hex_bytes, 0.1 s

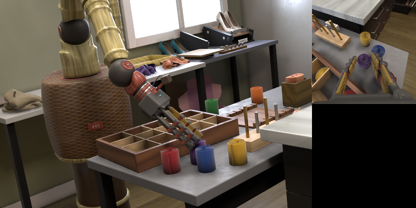R 51 417 1327, 65 72 -22, -33 1 -94, 51. Camera 498, -3 23 97, 99 14 0

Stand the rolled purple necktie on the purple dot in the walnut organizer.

8387FC7C2800800800A4A
